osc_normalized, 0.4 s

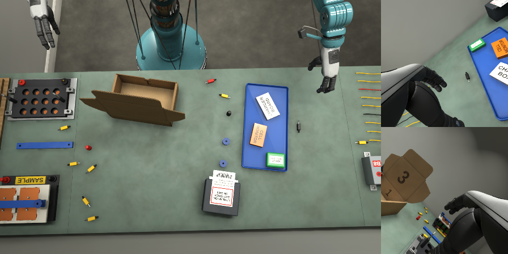R 413 -291 193, 54 20 -82, 77 28 57, 96, tips 15 -12 123, 21 105 124, 4 107 125. L 421 629 143, 4 2 -100, -91 -40 -4, 73, tips 15 -3 125, 21 -91 125, 4 -91 125. Base. Camera 869 243 1007, -24 -3 -97, -13 99 0

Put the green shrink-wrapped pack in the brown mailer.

[0.000, 0.000, 0.000, 0.000, 0.000, 0.000, -1.00, 0.000, 0.000, 0.000, 0.000, 0.000, 0.000, 0.000, 0.000, 0.000, 0.000, 0.000, 0.000, 0.000, 0.000, 0.000, -0.53, 0.000, 0.000, 0.000, 0.000, 0.000, 0.000, 0.000, 0.000, 0.000, 0.042, 0.463, -0.350]
